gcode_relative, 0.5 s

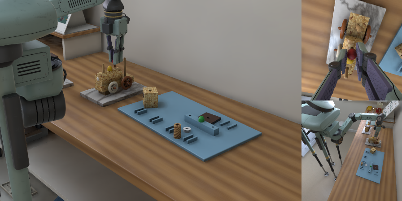R 644 279 139, 0 0 -100, 33 -94 0, 16. Base. Camera -169 -967 632, 56 72 -41, 79 -62 1

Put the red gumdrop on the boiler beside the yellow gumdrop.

G91 G1 X-0.2 Y-0.1 Z-20.6 A0.0 B0.0 C0.0 S13.6
